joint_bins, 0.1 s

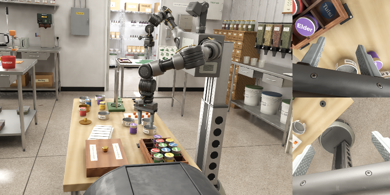R joints 164 55 -147 144 -68 30 -167, 319 -380 383, 0 0 -100, -48 -88 0, 110. L joints 89 56 -111 95 -69 -2 -5, 490 442 116, 0 0 -100, 72 -69 0, 60. Torso joints 817. Base. Camera 783 1747 625, -21 -94 -26, -98 20 6

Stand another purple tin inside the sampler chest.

128 128 128 128 128 128 128 255 126 118 131 128 126 127 138 140 128 128 128 128
